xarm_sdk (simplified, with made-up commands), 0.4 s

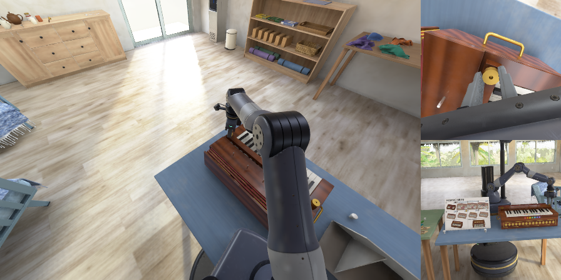R 487 444 174, 0 1 -100, 91 41 0, 26. Base. Camera 1 202 775, 50 38 -78, 61 -79 0
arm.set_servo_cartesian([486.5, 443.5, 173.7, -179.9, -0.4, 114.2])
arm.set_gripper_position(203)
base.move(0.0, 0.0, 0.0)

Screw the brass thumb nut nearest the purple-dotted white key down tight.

arm.set_servo_cartesian([488.1, 442.5, 174.6, -179.9, -0.3, 67.1])
arm.set_gripper_position(0)
base.move(-0.1, 0.0, 0.0)
